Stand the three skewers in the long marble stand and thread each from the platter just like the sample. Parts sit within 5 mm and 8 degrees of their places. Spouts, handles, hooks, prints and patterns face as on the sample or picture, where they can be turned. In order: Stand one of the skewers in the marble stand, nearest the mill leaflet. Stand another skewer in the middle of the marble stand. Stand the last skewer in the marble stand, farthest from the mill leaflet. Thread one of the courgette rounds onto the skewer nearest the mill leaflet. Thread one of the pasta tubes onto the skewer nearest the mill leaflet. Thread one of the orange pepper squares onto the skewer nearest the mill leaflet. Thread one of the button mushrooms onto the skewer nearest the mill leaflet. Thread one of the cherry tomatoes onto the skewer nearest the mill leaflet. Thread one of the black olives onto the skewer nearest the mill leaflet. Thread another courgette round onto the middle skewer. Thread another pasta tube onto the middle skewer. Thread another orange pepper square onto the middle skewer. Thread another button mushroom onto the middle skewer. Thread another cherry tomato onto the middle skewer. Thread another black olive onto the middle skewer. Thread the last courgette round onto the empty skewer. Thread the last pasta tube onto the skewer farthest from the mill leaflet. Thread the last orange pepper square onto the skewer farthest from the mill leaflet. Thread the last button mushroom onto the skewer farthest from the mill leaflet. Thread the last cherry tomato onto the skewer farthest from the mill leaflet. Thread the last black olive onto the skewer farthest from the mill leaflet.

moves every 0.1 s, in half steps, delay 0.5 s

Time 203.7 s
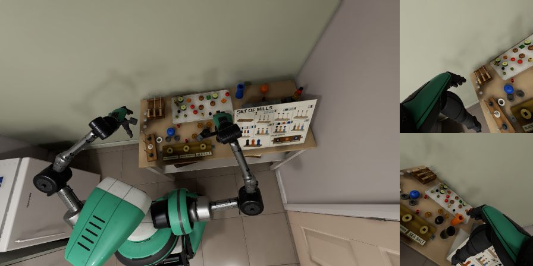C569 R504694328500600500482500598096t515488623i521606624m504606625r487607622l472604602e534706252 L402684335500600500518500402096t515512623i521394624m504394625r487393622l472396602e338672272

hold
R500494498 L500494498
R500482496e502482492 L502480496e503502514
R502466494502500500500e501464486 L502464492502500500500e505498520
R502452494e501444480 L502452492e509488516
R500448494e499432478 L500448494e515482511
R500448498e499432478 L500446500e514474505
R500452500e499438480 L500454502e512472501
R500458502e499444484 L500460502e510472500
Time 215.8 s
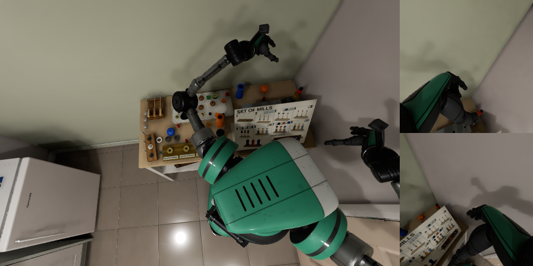C569 R608659302467584544589513543096t515488623i521606624m504606625r487607622l472604602e621632189 L554648389580561500504494400036t515491625i515423626m506457575r490460566l479461560e461682356

L406558506481474513500t500495500r500499500
L406558506481472515500t500498500i500498500m500500501
L406558506481472515500t500495499i500504499r500500499
L406558506481474515500t500497500i500499500r500501500
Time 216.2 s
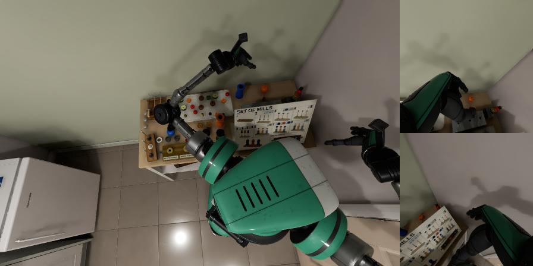C569 R608659302467584544589513543096t515488623i521606624m504606625r487607622l472604602e621632189 L537659390575565504520483404028t515485625i515427626m506457575r490460566l479461560e446680344

L406558506481472515500t500496500i500502500
L406558506481472517500t500499500i500498500
L406556506481472519500
L408556504483472519500
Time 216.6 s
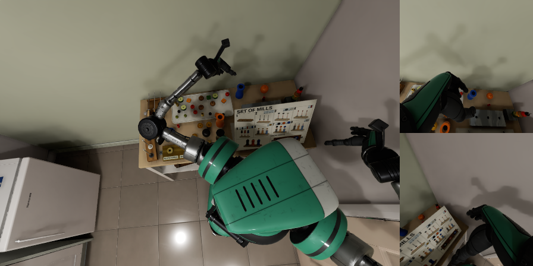C569 R608659302467584544589513543096t515488623i521606624m504606625r487607622l472604602e621632189 L516672391568573508541472413024t515482625i515428625m506457574r490459566l479461560e434675325

L408556504483470517500
L406556504483470517500e499488476
L406556502483470519500e499488482
L408556502485472521500
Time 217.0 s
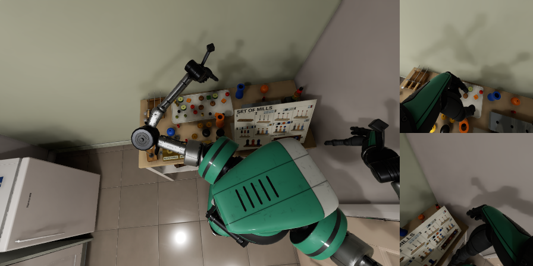C569 R608659302467584544589513543096t515488623i521606624m504606625r487607622l472604602e621632189 L495685392558581510560466428020t516478624i515429625m506457574r490460566l479461560e429671312

L408556500485472521500
L408558498485470519500
L406556498487470519500
L406556498489472521500
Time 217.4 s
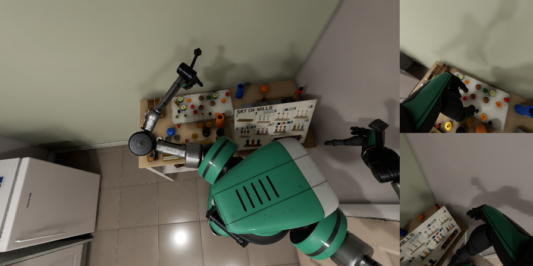C569 R608659302467584544589513543096t515488623i521606624m504606625r487607622l472604602e621632189 L475697393545589510578466447021t516478624i515428625m506457574r490460566l479461560e428667305

L408556496491472520500
L408556494491472520500
L408556492493474518500
L407556490493474518500
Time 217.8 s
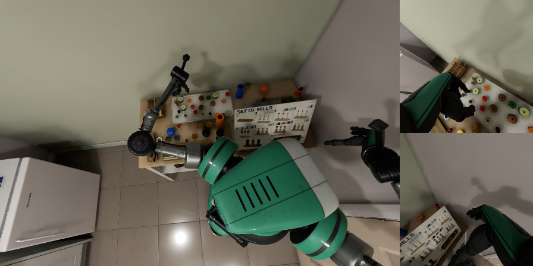C569 R608659302467584544589513543096t515488623i521606624m504606625r487607622l472604602e621631188 L454710392531595508591473469021t516478624i515428625m506457574r490460566l479461560e429664302

L409558488495474518500
L417560490497476518500
L440568493499484514500
L464576496498490508500e499522524
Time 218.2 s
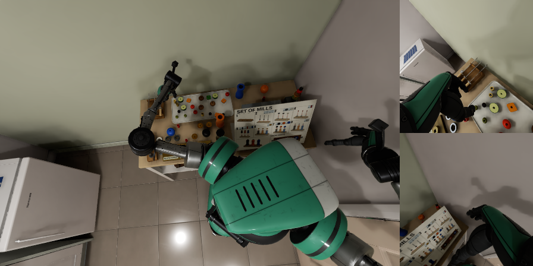C569 R608659302467584544589513543096t515488623i521606624m504606625r487607622l472604602e621631188 L431724391514599505599486492021t516478624i515428625m506457574r490460566l479461560e430661304

L486564499
L498542502
L502520500
hold
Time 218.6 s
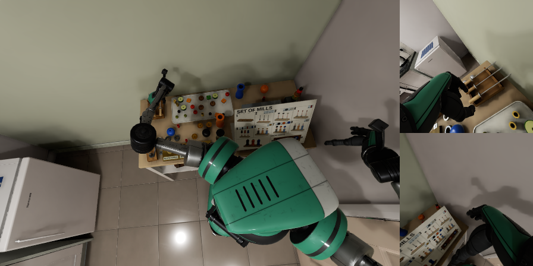C569 R608659302467584544589513543096t515488623i521606624m504606625r487607622l472604602e621631188 L413737389501600503600498508021t516478624i515428625m506457574r490460566l479461560e431661308

hold
hold
hold
hold
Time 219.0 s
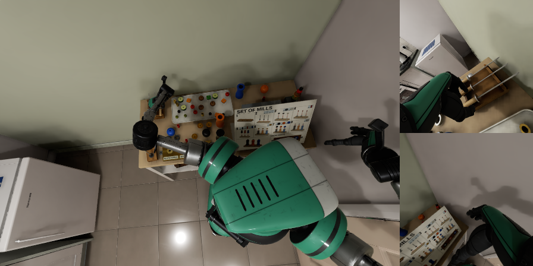C569 R608659302467584544589513543096t515488623i521606624m504606625r487607622l472604602e621632189 L411747389500600503599500511021t516478624i515428625m506457574r490460566l479461560e430665312

hold
L498520502t500495500i500503500
L494538502
L496538502500500502500i500503500
L498528500t499496500i499503500
L500514500i499503500
L500504500t500496500i500503500
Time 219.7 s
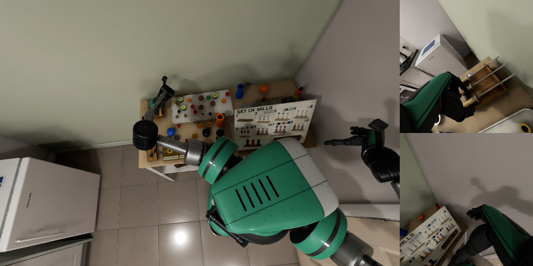C569 R608659302467584544589513543096t515488623i521606624m504606625r487607622l472604602e621632189 L411747388500600503599500511021t516478624i515428625m506457574r490460566l479461560e431665312

Lt500496500i500504500
Li500504500
Lt500497500i500504500
L500498498t500496500i501504500
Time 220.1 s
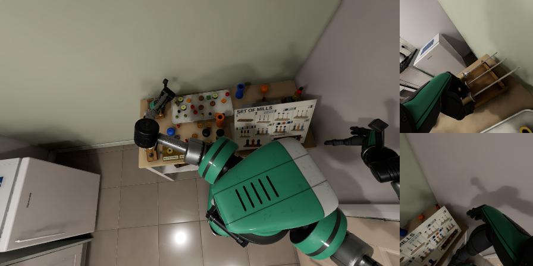C569 R608659302467584544589513543096t515488623i521606624m504606625r487607622l472604602e621632189 L411754389499600503599500511014t515473624i515432625m506457574r490460566l479461560e431667315

L500488498i501504500
L500476494t500496500i501504500
L503464480t499500500i500502500
L504460460498500498500t500496499i500503499
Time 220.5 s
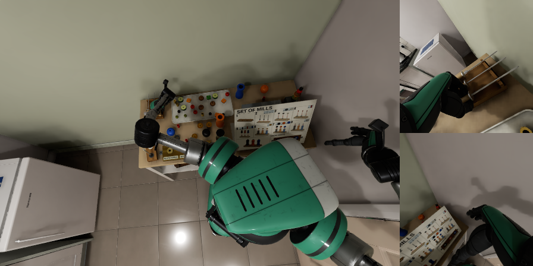C569 R608659302467584544589513543096t515488623i521606624m504606625r487607622l472604602e621632189 L411755389499600503599501511007t515468624i515436625m507457574r490460566l479461560e431667315

L507474434494500498500t501492497i501507497m500500497r500499498l500500498
L508496418494500498500t501488496i501510496r500500497
L508516418494500500500m500500497r500500497l501500497
L507526430t501490497m500500497r500500497
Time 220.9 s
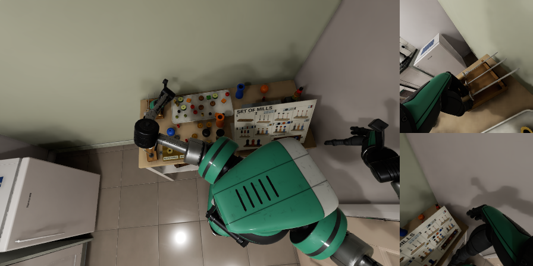C569 R608659302467584544589513543096t515488623i521606624m504606625r487607622l472604602e621632189 L411752388499600503599501510002t515465625i516439626m507457574r490460566l479461560e431665312

L504526452496500498500m500500497r500500497l501500497e499496476
L503520472m500500497r500500497
L501512488
L500504496m500500497r500499497l500500498
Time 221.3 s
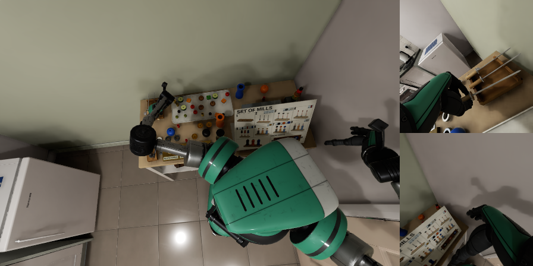C569 R608659302467584544589513543096t515488623i521606624m504606625r487607622l472604602e621632189 L412748376500600501599500510000t515464624i516441625m507457572r490460564l479461558e430659303

hold
L500498500
Lm500500497r500499498l500499498
hold
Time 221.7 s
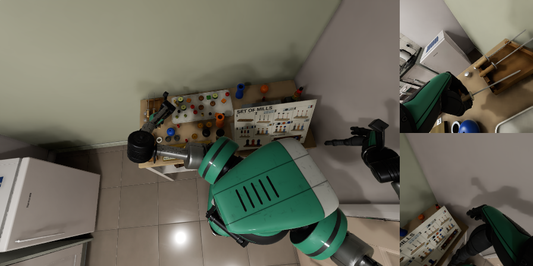C569 R608658302467584544589513543096t515488623i521606624m504606625r487607622l472604602e621632189 L413753365500600498599500510000t515464624i516441625m507456569r490460561l479461555e430657297

L500500500496500500500t501493498i501507498m500499498
L500504502492500500500t501495499i501505499r499498499l500499500
L500508504484500499500t501496499i500503499m500499501r499499500
L500510506474500497500t501497499i500503499m500500502r499499501l500500501
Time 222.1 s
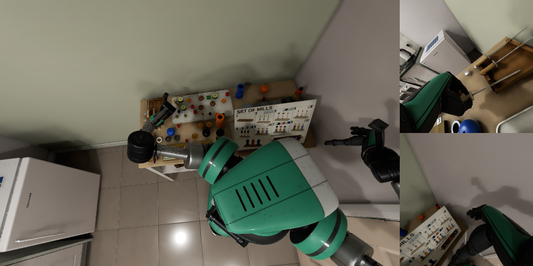C569 R608659302467584544589513543096t515488623i521606624m504606625r487607622l472604602e621632189 L413753364500600498599500510000t515464624i516441625m507456566r490460558l479461553e430657297

L498510506470500497500i500502499m500500503r500500503l500500502
L498512506468500497500t500498500i500502500m500501503r500501503l501501503
L500514506468500497500m499501503r500501503
L500514506468500497500t500499500m499500503r500501502l501501502
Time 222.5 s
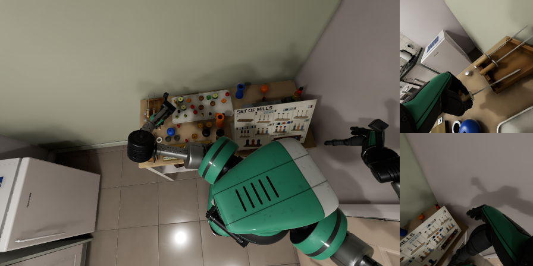C569 R608659302467584544589513543096t515488623i521606624m504606625r487607622l472604602e621632189 L413754364500600495599500510001t515464624i516440625m507456563r490458557l479459551e430658299

L500512504472500499500t500498499i500503499r500500502
L500508502480500499500m500500502l500500501
L500504502488500499500r500500501l500500501
Li500502500
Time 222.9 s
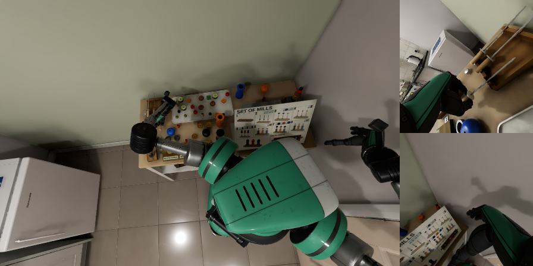C569 R608659302467584544589513543096t515488623i521606624m504606625r487607622l472604602e621632189 L413756364503596472599500510001t515464624i515439625m507456567r490458560l479460554e431663311

Lm500500501r500501501
hold
Lm500500501r500500501
Ll501500501
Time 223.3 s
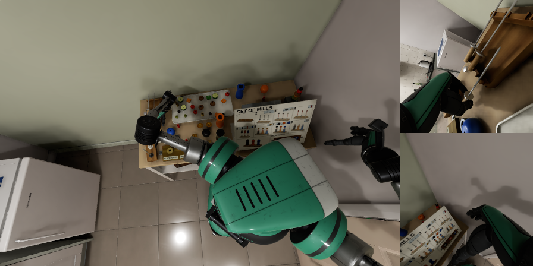C569 R608659302467584544589513543096t515488623i521606624m504606625r487607622l472604602e621632188 L413758365504590456599500511001t515464624i516440625m506456569r490459562l479460556e432666318

hold
Lt500496499i501505498r500500499
Lm500500499l500500499
L500496500502500500500i501504499m500500498r500500498
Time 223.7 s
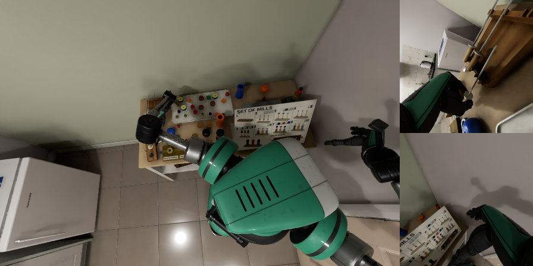C569 R608659302467584544589513543096t515488623i521606624m504606625r487607622l472604602e621632189 L413758365504589454599500511001t515464624i516440626m506457571r490459563l479460557e432667319

L500488500506500502500l500499498
L502476498512500501500
L502462496516500501500r500499499
L500460496518500501500m500500499
L500468498514500501500
L500482500508500500500
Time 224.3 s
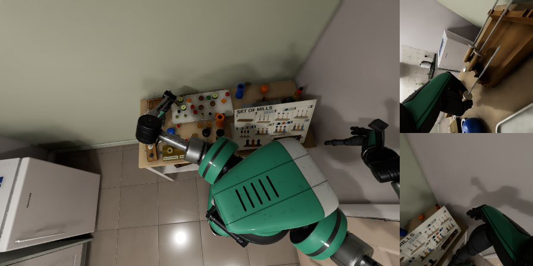C569 R608659302467584544589513543096t515488623i521606624m504606625r487607622l472604602e621632189 L413758365505589455599500511000t515463624i516443624m506457570r490459562l479460556e432667319

hold
Lt500498500
Li500501500r500500499l500500499
hold
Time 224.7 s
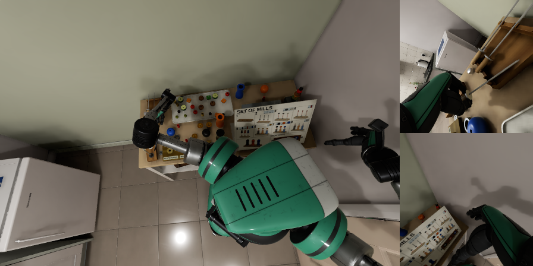C569 R608659302467584544589513543096t515488623i521606624m504606625r487607622l472604602e621632189 L413752365503593464599501510000t515461623i517444625m506457569r490459561l479460555e431662312

Lt500498499i500503499m500499499
Lt500497499i500504499
L500504500t500498500i500502500
L500516500502500502500t500499500i500501500
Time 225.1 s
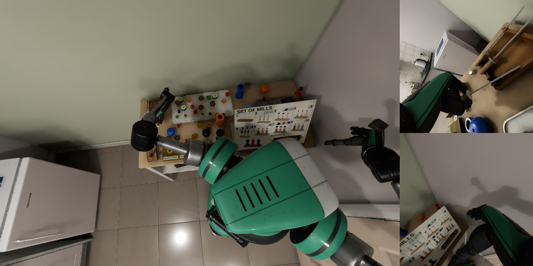C569 R608659302467584544589513543096t515488623i521606624m504606625r487607622l472604602e621632189 L413750365503595468599500510000t515461623i517444625m506457568r490458561l479459555e431660309

L500526502506500502500m500500501
L502534502508500500500t500498499i500502499l501500501
L500538502508500500500t500499500i500501500r500500501
L500540502506500502500
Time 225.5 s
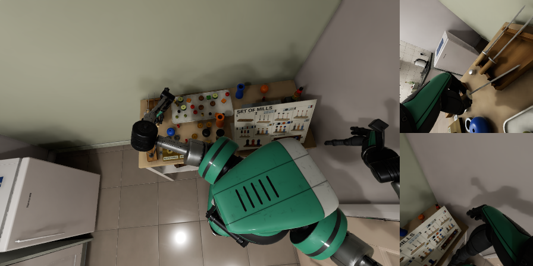C569 R608659302467584544589513543096t515488623i521606624m504606625r487607622l472604602e621632189 L413750365503595468599500510000t515460623i516444624m506456567r490459560l478459554e431660309

L500536502506500502500m500501501r500500501e496518506
L500530502506500500500m500501502r500500501l500501501e496514504
L500518500
L500508500r500501501
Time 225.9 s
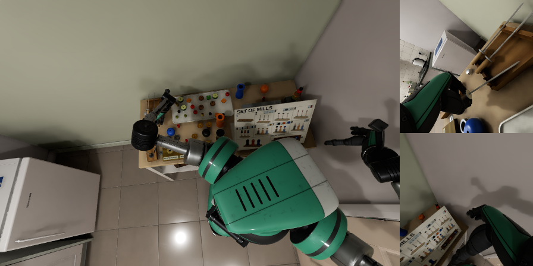C569 R608659302467584544589513543096t515488623i521606624m504606625r487607622l472604602e621632189 L413755365503596471599500510000t515460623i516445625m506456568r490459560l478460554e431662311

Lm500500501l500500501
Lr500500501
L500500500500500500500t501500500
hold
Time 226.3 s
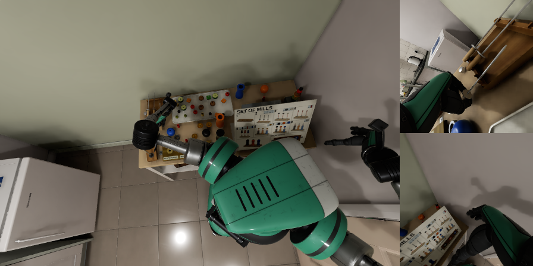C569 R608659302467584544589513543096t515488623i521606624m504606625r487607622l472604602e621631189 L413763366502597475599500510000t515460624i516445625m506457569r490459561l479460555e431665312

Lt499500500i500501500r500500499
Lt500501500i500499500
L502498502t500502500i500498500l500500499
Lt500503500i500497500
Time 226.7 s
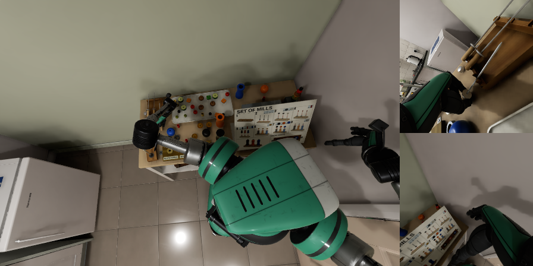C569 R608659302467584544589513543096t515488623i521606624m504606625r487607622l472604602e621631188 L413764366502597476599500511000t515460624i516445625m506457570r490459562l478460556e431665313

L500496500t500503500i500496500
Lt500507500i499493500m500500501r500500502l500500501
L500496500t500507500m500500502l500500502
L500498500m500500502r500501503
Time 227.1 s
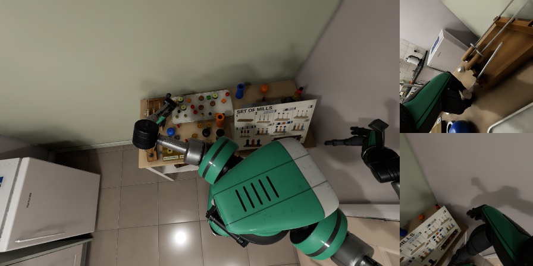C569 R608659302467584544589513543096t515488623i521606624m504606625r487607622l472604602e621631188 L413763366502597476599500511000t515461624i516445625m506457570r490459562l478460557e431665313

Lm500500502r500500502l500500502
Lm500500502r500500502
L498496500498500500500l501501502
L498490500494498500500
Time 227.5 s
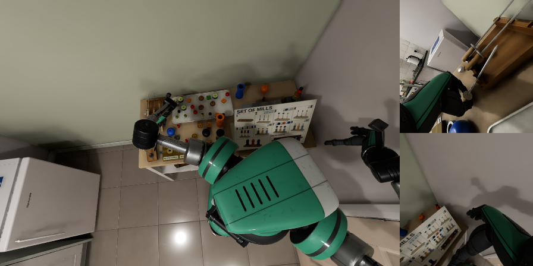C569 R608659302467584544589513543096t515488623i521606624m504606625r487607622l472604602e621631188 L413763366502597476599500511005t515468624i516438625m507457571r490459563l478460557e431665313

L498488500494498500500
L500494500
L500498500498500500500
hold
